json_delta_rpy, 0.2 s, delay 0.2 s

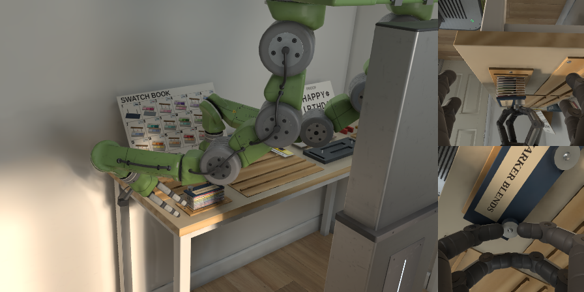R 446 119 51, 4 -5 -100, 80 60 0, 13, tips 18 -15 130, 18 14 131, -18 5 129, -18 -5 129. L 409 311 60, 2 -71 -70, 100 3 0, 126, tips 18 72 147, 18 -72 147, -18 -71 147, -18 71 147. Base. Camera -591 863 711, 74 -55 -39, -58 -82 4

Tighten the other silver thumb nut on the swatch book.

{"right": {"position": {"x": -0.7, "y": -0.5, "z": 0.0}, "rotation": {"roll": 0.0, "pitch": 0.1, "yaw": -1.5}, "grip": 0.00}}
